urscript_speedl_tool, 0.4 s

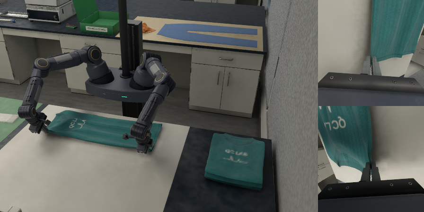R -649 1095 1482, 12 87 47, -23 49 -84, 4. L -59 1095 1321, 13 87 48, 22 -50 84, 4. Base. Camera 1128, 0 53 85, 100 0 0

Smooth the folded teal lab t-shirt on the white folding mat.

speedl(in_tool([0.001, 0.030, 0.003, 0.05, 0.00, 0.00]), a=5) # right
rq_move(251) # right
speedl(in_tool([0.001, -0.029, 0.003, -0.02, 0.01, 0.00]), a=5) # left
rq_move(255) # left
set_base([0.000, 0.000, 0.000])
